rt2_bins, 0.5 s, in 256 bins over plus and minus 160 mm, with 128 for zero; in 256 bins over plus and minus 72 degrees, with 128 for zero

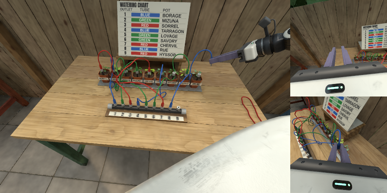R 472 -560 238, 71 30 -64, 33 -94 -8, 13. L 700 217 505, 85 -39 -36, -42 -91 0, 24. Base. Head -25 49. Camera 140 -33 570, 59 -28 -76, -43 -90 0

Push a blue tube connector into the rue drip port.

0 140 124 124 130 111 123 254 128 128 128 128 128 128 207 128 128 128 128 128
